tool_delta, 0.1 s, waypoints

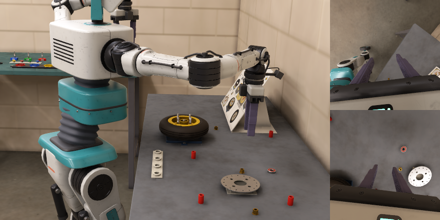R 303 512 1425, -1 100 1, 1 1 -100, 50. L -181 334 2066, 0 100 0, 77 0 64, 76. Base. Camera 1486, 1 30 95, 100 -2 0

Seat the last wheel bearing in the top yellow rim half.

R541545506499501500500 L500500501500500500500 B499500500
